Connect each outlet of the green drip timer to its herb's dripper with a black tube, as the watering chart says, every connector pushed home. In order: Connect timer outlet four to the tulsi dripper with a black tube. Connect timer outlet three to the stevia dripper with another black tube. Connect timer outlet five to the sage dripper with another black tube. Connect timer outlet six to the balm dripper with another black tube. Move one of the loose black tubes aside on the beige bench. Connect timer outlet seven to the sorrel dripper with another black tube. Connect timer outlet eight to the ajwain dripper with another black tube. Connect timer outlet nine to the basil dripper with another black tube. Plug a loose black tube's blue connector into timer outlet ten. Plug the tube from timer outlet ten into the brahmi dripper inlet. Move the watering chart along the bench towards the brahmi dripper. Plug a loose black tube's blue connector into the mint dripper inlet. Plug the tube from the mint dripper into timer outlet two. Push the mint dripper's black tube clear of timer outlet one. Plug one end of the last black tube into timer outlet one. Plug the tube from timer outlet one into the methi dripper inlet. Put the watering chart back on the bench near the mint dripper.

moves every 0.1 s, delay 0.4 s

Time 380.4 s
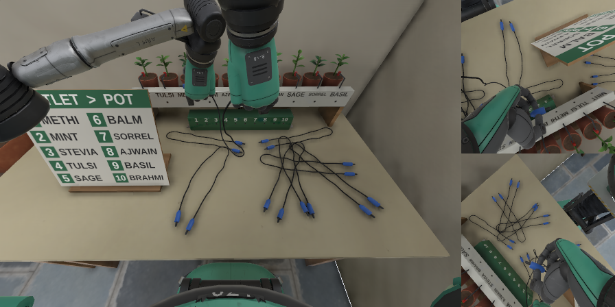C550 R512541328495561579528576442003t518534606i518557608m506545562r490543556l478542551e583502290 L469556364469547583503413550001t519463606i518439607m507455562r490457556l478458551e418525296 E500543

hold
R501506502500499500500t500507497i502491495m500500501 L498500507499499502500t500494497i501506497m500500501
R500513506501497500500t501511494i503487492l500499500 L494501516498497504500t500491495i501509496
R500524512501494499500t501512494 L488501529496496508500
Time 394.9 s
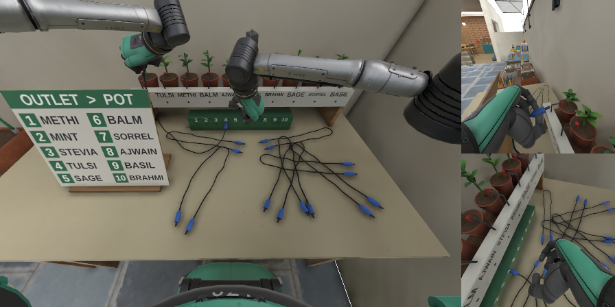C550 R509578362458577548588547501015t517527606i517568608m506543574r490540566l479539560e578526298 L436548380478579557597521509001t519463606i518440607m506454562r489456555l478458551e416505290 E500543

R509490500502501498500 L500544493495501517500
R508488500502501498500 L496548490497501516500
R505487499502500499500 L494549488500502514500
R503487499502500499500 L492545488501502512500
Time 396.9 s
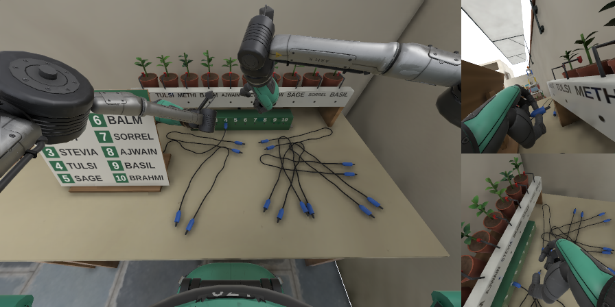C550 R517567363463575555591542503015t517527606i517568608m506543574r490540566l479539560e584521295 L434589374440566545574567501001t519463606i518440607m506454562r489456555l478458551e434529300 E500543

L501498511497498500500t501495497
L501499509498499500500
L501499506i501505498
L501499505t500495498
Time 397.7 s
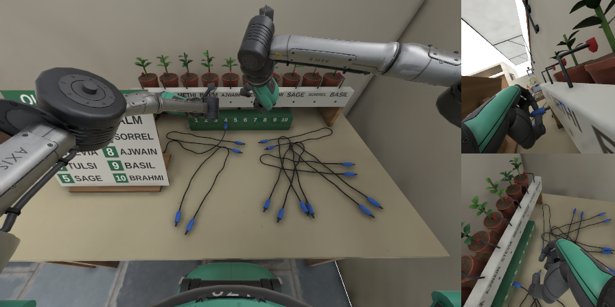C550 R517567363463575555591542503015t517527606i517568608m506543574r490540566l479539560e584521295 L434588382437569535574567500001t518463606i518440607m506454562r489456555l478458551e443534301 E500543

L501500502i501505497
Lt501493497i501506497
L500500501t501492496i501508497
Lt502491495i502508496
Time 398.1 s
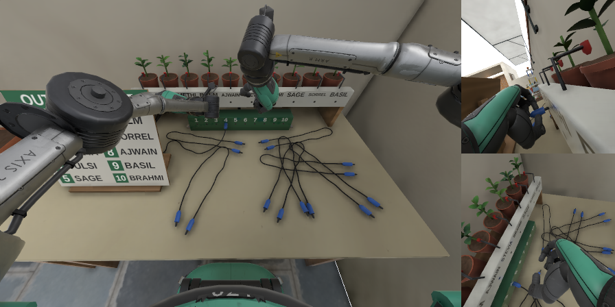C550 R517567363463575555591542503015t517527606i517568608m506543574r490540566l479539560e584521295 L434588384437569536574567500001t517463606i518439607m506454562r489456555l478458551e445536301 E500543

Lt502488493i502512494m500501501r500501501
L500500503t503481488i504518489l501500501
L500501505t503480487i504519488
L501501506e503509499
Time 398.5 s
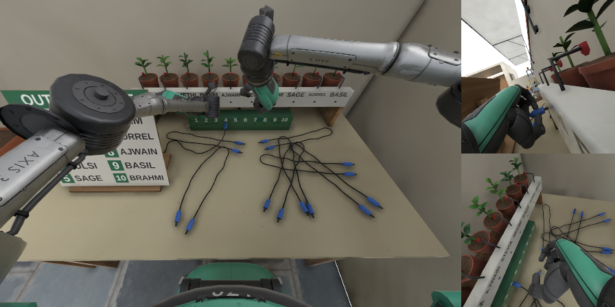C550 R517567363463575555591542503015t517527606i517568608m506543574r490540566l479539560e584521295 L435588384437569536574567500001t517463606i518439607m506454562r489456555l478458551e446536301 E500543

L501502507m500500499e503512498
L500502508e506509499
L500502508r500499499l500500499e509506499
L501502509e510507498
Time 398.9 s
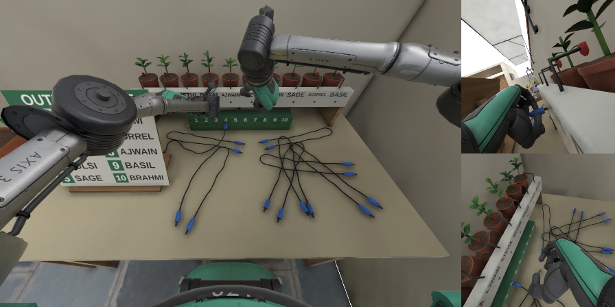C550 R517567363463575555591542503015t517527606i517568608m506543574r490540566l479539560e584521295 L434588385437569536574567500000t517462605i518440607m507455563r490457556l478458551e447537301 E500543

L501502510
hold
hold
hold
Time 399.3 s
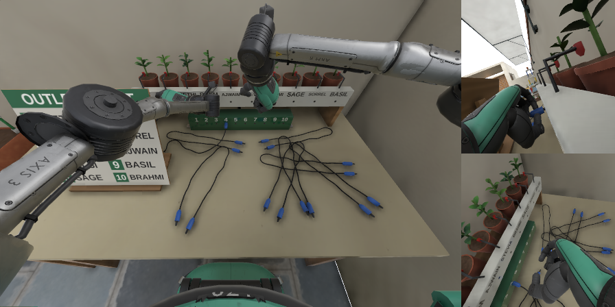C550 R517567363463575555591542503015t517527606i517568608m506543574r490540566l479539560e584521296 L434588387437569536574567501000t517461605i518439607m507455563r490457556l478458551e448540301 E500543

hold
hold
L501501504
L501500501
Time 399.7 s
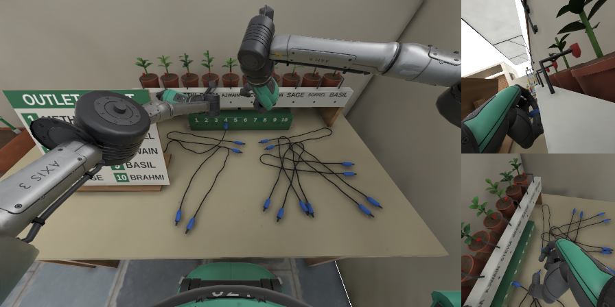C550 R517567363463575555591542503015t517527606i517568608m506543574r490540566l479539560e584521296 L435589388437569536574567501000t516461604i518439607m507455562r490457556l478458550e451542300 E500543

L501499498
L501498497
L501498497
hold
hold
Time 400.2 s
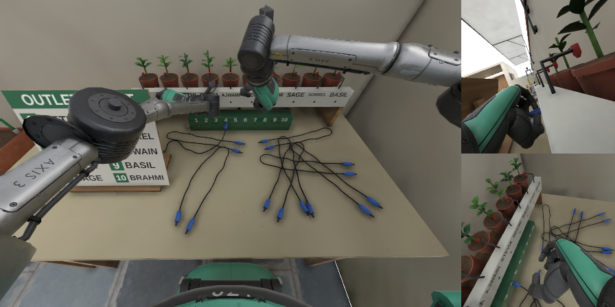C550 R517567363463575555591542503015t517527606i517568608m506543574r490540566l479539560e584521295 L434589388437569536574567501000t516461605i518439607m507455562r490457556l478458550e449541300 E500543

Lt502485490i503515491
Lt501495497i501506497
Lt500501500i499500500
Li499499500
Lt500502500i500498500
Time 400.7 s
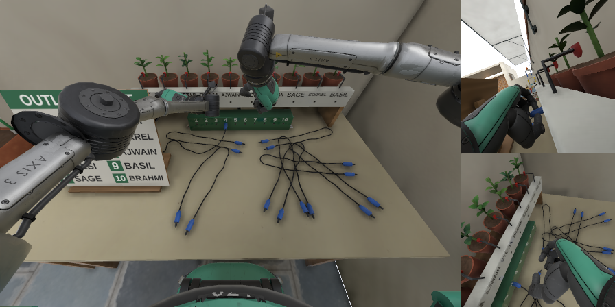C550 R517567363463575555591542503015t517527606i517568608m506543574r490540566l479539560e584521295 L434589386437569536574567500000t517461605i519439607m507455562r490457556l478458550e447539300 E500543

Lt500502500i500498499
Lt499507500i499495499m500500502r500501501l500501501
Lt499508502i499494500m500501506r500501502l501503503
Lt500507502i500497501m500501508r500502506l500501504
Lt500504501m500501507r500501504l501501503
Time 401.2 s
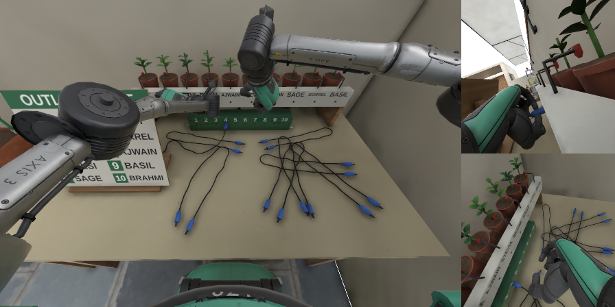C550 R517567363463575555591542503015t517527606i517568608m506543574r490540566l479539560e584521295 L435588386437569536574567500002t518464606i518437608m507455562r490457556l478458550e447539300 E500543

Lt500502499i500501500m500500506r500502507l501500506
L502498499r500501505
L504495497
L507491495r500500502l500500502
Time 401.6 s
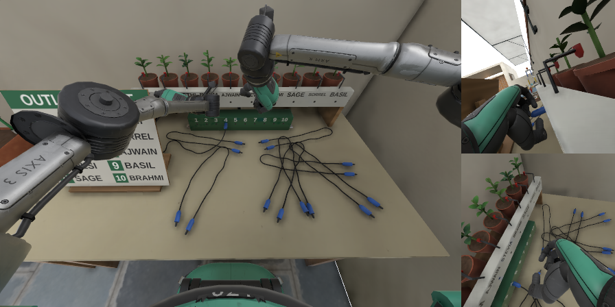C550 R517567363463575555591542503015t517527606i517568608m506543574r490540566l479539560e584521295 L435588386437569536574567500013t517472607i517432608m507456569r490458559l478460554e447539300 E500543

L509489494
R500498499 L508486494500501499500
R500496500 L505484495500502498500m500500501
R500492500 L498478496500504495500
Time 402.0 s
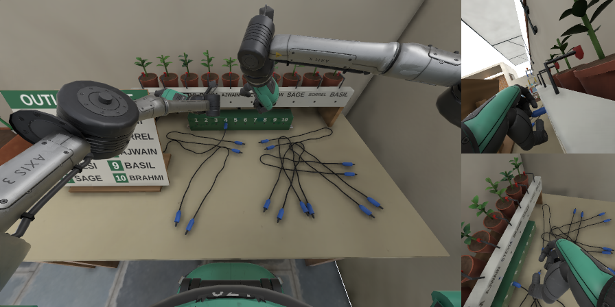C550 R517567363463575555591542503015t517527606i517568608m506543574r490540566l479539560e584521295 L435587386437569536574567500014t517473606i517433607m507456574r490460565l479461559e447538300 E500543

R499488500500499500500 L491473497500506492500
R499483500500498500500 L485467495500506488500
R499481500500498500500 L483464493499506484500
R499479500500498500500 L483462491499504482500
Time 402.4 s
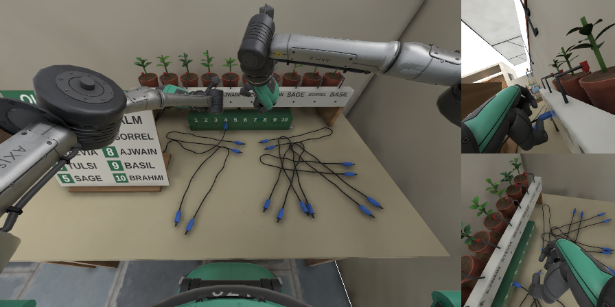C550 R517567363463575555591542503015t517527606i517568608m506543574r490540566l479539560e584521295 L439582384439570537575566499014t517473606i517433607m507456574r490460566l478461560e444532301 E500543

R498478500501498500500 L485463490499503482500
R498479500501498500500 L487467488498500482500
R498480500500498500500 L488470487498498481500
R498480500500498501500 L489474487498496481500
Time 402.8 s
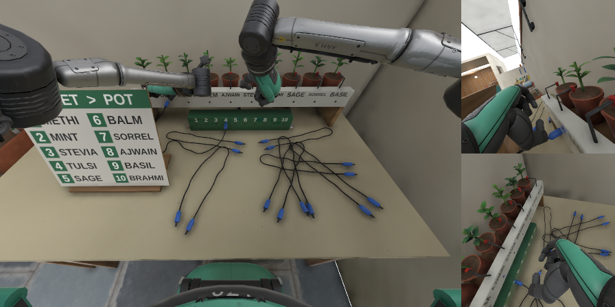C550 R517561363462575554591542505015t517527606i517568608m506543574r490540566l479539560e584518295 L434570382454579542584553492014t517473606i517433607m507456574r490460566l478461560e427518297 E500543

R498480500501498501500 L490477486498495482500
R498481500501498501500 L492479485499494483500
R498482500 L493481485499493483500
R498482500500499501500 L494483485499491483500
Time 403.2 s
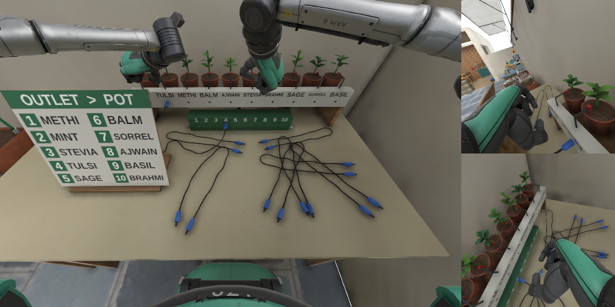C550 R516552363460575553590542508015t517527606i517568608m506543574r490540566l479539560e583515294 L429556377477588541595529490014t517473606i517433607m507456574r490460566l478461560e411510289 E500543

R497482500501498501500 L495486484499490484500
R498483500 L496487484500490485500
R498484499501499500500 L497488483501489485500
R498483499501499501500 L498490483501489485500
